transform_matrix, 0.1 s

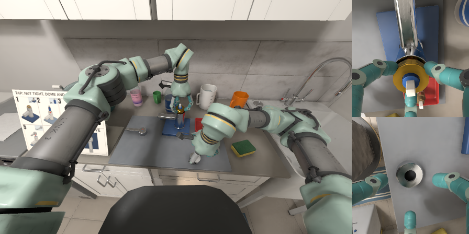R 367 -99 95, 21 8 -98, 75 -65 11, 67, tips 0 -42 146, 36 20 147, -36 20 147. L 581 -30 159, 0 0 -100, 96 26 0, 40, tips 0 29 145, 24 -13 146, -25 -13 146. Base. Head -1 42. Camera 110 -2 529, 74 -1 -68, -2 -100 0
right matrix: 0.626 0.752 0.206 0.367 0.756 -0.650 0.075 -0.099 0.190 0.108 -0.976 0.095; gripper: 0.067; thumb: 0.000 -0.042 0.146; index: 0.036 0.020 0.147; middle: -0.036 0.020 0.147
left matrix: -0.263 0.965 -0.005 0.581 0.965 0.263 0.000 -0.030 0.002 -0.005 -1.000 0.159; gripper: 0.040; thumb: 0.000 0.029 0.145; index: 0.024 -0.013 0.146; middle: -0.025 -0.013 0.146
base: 0.000 0.000 0.000
head: -0.016 0.736

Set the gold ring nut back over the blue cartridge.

right matrix: 0.626 0.752 0.206 0.367 0.756 -0.650 0.076 -0.099 0.191 0.108 -0.976 0.095; middle: -0.036 0.021 0.147
left matrix: 0.395 0.919 -0.005 0.581 0.919 -0.395 0.004 -0.031 0.002 -0.006 -1.000 0.159; gripper: 0.025; thumb: -0.001 -0.003 0.128; index: -0.009 0.008 0.124; middle: 0.011 0.011 0.120
